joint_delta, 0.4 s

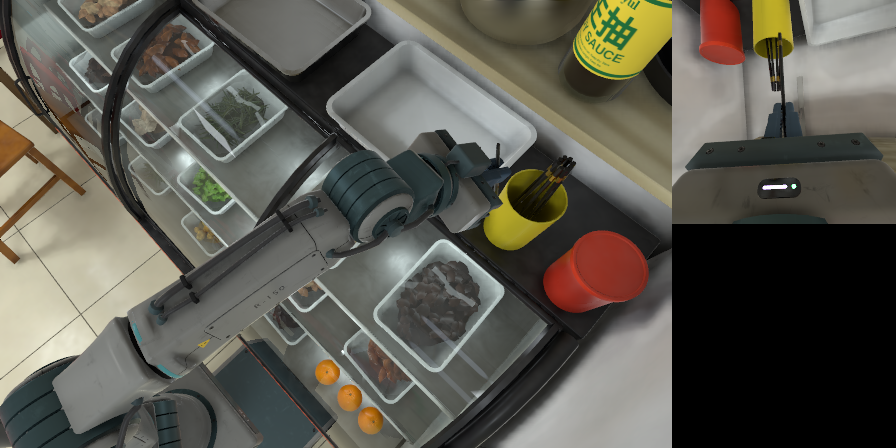R joints 29 8 20 76 -12 37 10, 667 -144 300, 83 -24 -50, 27 96 -1, 5. Torso joints 560. Camera 333 -207 790, 26 29 -92, 72 -70 -1

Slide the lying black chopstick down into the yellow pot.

R517563530443450503510495 T501
